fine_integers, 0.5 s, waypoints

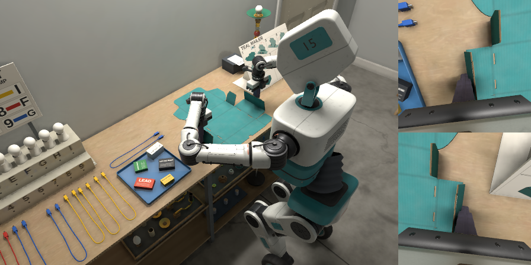R 464 -226 772, 0 -1 -100, -7 -100 1, 0. L 491 198 772, 0 1 -100, -6 -100 -1, 0. Base. Camera -308 919 1858, 54 -48 -69, -71 -71 -6
46400,-22625,77190,31255,-1071,10,0,49086,19772,77166,-31269,969,27,0,0,0,0

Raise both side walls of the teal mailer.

46643,-18826,82195,31398,-1078,47,12,48847,15930,82084,-31412,1019,5,37,0,-4,-1
